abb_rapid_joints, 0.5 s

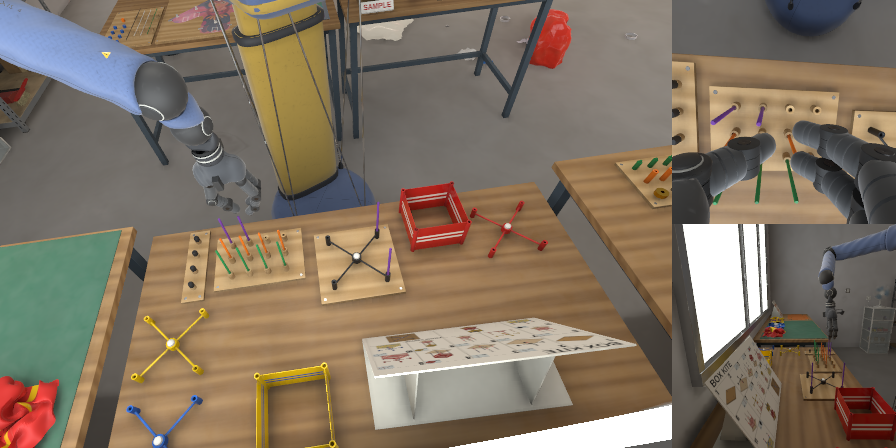R joints 87 75 -120 124 -60 -13 69, 476 -435 195, -2 10 -99, 42 90 8, 14, tips 0 -19 177, 15 17 178, -15 17 178. Torso joints 889. Base. Camera 1109 -499 869, -53 27 -80, 53 85 -7
MoveAbsJ [87.2,74.6,-119.6,124.4,-59.6,-13.4,69.4], vmax, fine, tool0;
g_MoveTo 13.5;
Set_thumb [0.0,-19.0,176.8];
Set_index [15.2,16.9,177.7];
Set_middle [-15.2,17.2,177.9];
Set_torso [888.7];
Set_base [0.0,0.0,0.0];

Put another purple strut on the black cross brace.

MoveAbsJ [86.0,76.7,-119.8,123.5,-58.7,-13.8,66.2], vmax, fine, tool0;
g_MoveTo 14.1;
Set_thumb [0.0,-19.1,176.6];
Set_index [15.2,17.1,177.7];
Set_middle [-15.2,17.2,177.8];
